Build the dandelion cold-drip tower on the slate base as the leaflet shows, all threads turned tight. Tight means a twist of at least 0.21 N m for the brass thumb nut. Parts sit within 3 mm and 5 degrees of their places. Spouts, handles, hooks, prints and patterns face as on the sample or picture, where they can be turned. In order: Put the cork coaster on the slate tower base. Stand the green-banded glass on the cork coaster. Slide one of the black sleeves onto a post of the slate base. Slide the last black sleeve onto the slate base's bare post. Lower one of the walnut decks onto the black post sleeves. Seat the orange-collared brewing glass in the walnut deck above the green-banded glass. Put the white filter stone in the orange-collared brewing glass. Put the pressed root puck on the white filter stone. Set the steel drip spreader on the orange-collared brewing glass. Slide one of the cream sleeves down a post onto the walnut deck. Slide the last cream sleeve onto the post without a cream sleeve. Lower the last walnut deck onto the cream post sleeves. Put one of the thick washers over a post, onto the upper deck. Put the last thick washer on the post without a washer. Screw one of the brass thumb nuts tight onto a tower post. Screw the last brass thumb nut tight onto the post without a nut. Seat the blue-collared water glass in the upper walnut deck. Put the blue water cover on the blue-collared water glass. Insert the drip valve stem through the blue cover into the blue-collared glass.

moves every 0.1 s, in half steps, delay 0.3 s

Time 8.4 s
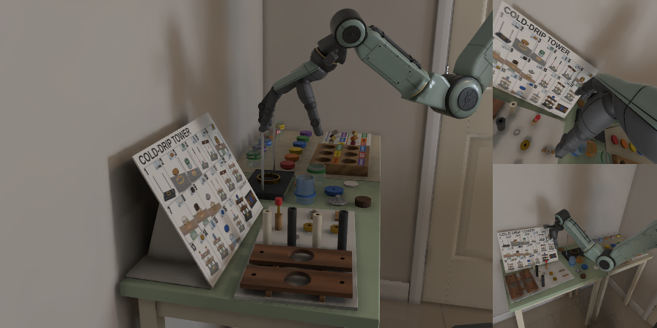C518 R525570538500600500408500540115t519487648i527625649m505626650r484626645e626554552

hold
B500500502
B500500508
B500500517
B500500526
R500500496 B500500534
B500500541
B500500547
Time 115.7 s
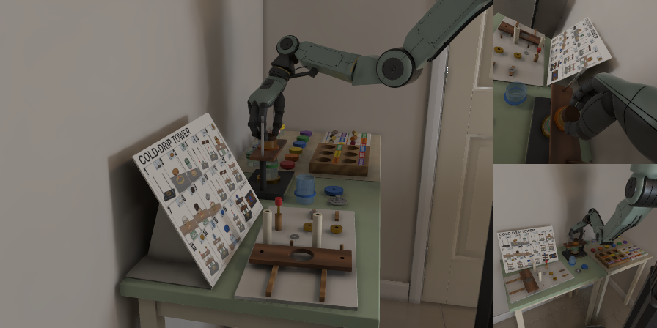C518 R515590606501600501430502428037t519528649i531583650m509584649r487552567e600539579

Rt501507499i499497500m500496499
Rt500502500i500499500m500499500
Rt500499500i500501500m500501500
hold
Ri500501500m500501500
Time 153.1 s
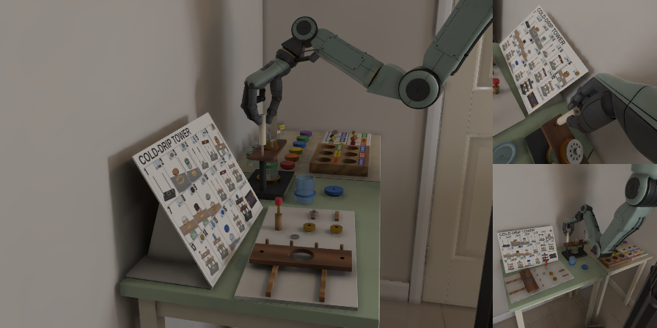C518 R510576586498600500404498473011t519541649i530571650m508571650r487550572e610551562

hold
R500502498t501504499
Rt501505499m500498500r500500499
R500500500t500504499
Rt500501500i500499500m500499500r500500499
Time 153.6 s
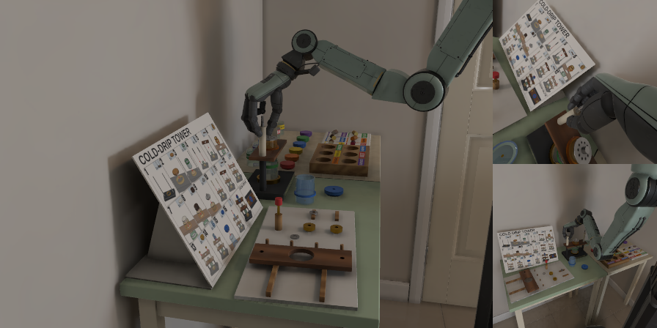C518 R510583586497600500404497473011t519541649i531571650m508571649r487550574e612552561

R500502500500502500500t500499500i500501500m500500499r500500501
Rt500499500m500501500
R500500500500498500500t500499500i500501500m500502500
R500500500t500499500i500501500m500502500
Rt500497500i500504500m500504500
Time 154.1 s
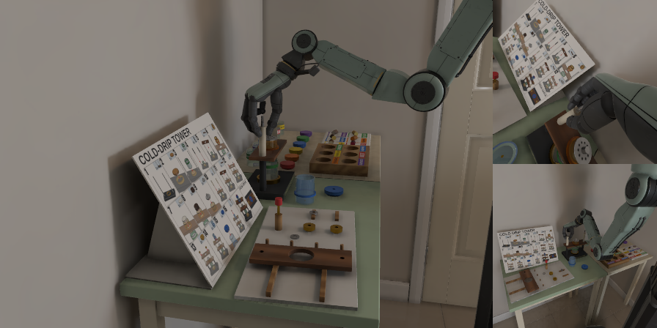C518 R510583586497600500403497474012t519540649i531571650m508571649r487550573e612552561

Rt500493500i500507500m500507500r500499502
Rt501491500i500510500m500510500r500499504
Rt501489500i500511500m500511500r500499504
Rt500489500i500511500m500511500r500500503
Rt500489500i500511500m500511501r500500502
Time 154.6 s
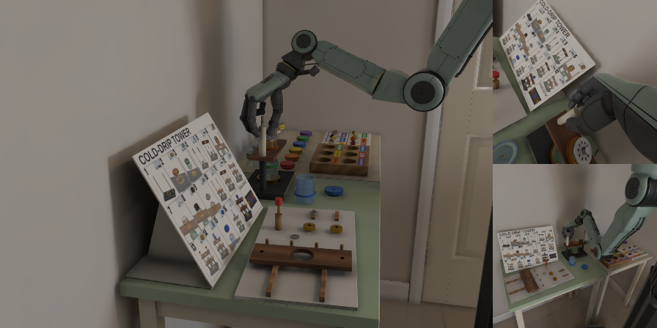C518 R510583586497600500404497473023t519535649i531577650m508578649r487549575e612552561

R500496500t500489500i500511500m500511500
R500478500t500488500i500511500m500511500
R500454500t500488500i500511500m500511500
R500428498t500488500i500511500m500511500
R502416490500498498500t500491500i500509500m500508500
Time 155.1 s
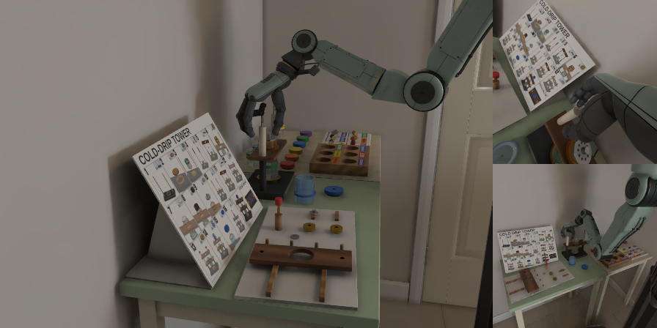C518 R510582586497600500404497473058t519518649i531595650m508595650r487549579e612552561

R506446456500488498500
R512488417500476498500
R516512397500472498500
R518522397500472500500
R516528399500470500500
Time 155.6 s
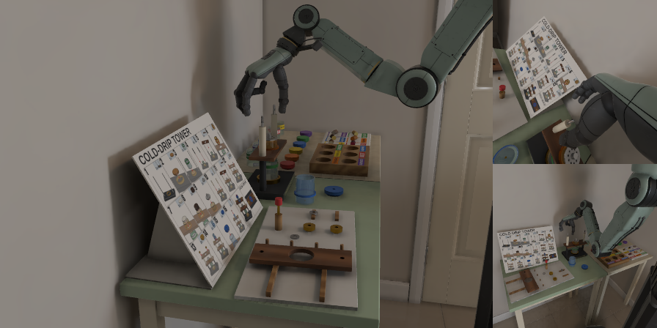C518 R511566579497600500406498467086t519504649i531609650m508608650r487549579e607550562

R516530401498472498500
R516532403498472498500
R516536403498472500500
R514536401498472500500
R516538403500472498500
